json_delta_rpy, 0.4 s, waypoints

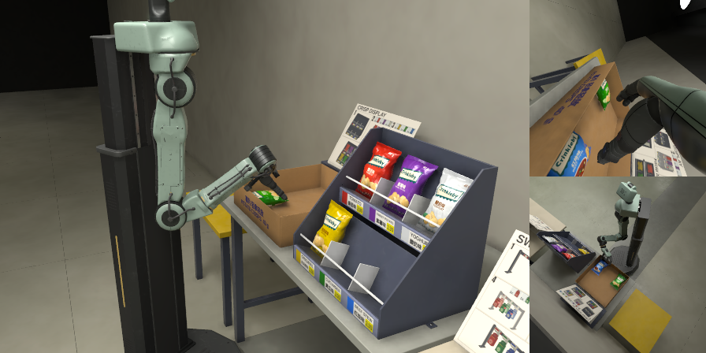R 193 348 929, 17 60 -78, -88 44 15, 110, tips 20 -9 148, 30 120 150, 9 120 150, -13 49 80. Base. Camera 1146 -1014 1562, -56 76 -33, 81 59 -1

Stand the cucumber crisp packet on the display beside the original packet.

{"arm": {"position": {"x": -119.6, "y": 85.8, "z": -32.7}, "rotation": {"roll": -5.0, "pitch": 2.1, "yaw": 0.2}, "index": {"index_x": 0.0, "index_y": 0.1, "index_z": 0.0}, "middle": {"middle_x": -0.1, "middle_y": -0.1, "middle_z": -0.1}, "ring": {"ring_x": 0.0, "ring_y": 0.0, "ring_z": 0.1}}, "base": {"forward": -0.1, "left": 0.0, "turn_left": 0.0}}
